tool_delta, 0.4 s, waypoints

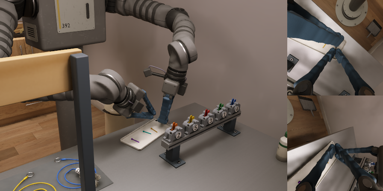R 35 427 834, 52 62 59, 56 -77 32, 0. L 81 441 822, -18 98 6, 35 0 94, 1. Camera 477, 1 39 92, 100 -3 0

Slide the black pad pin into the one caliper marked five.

R481512482488459467512 L493472457497490528499
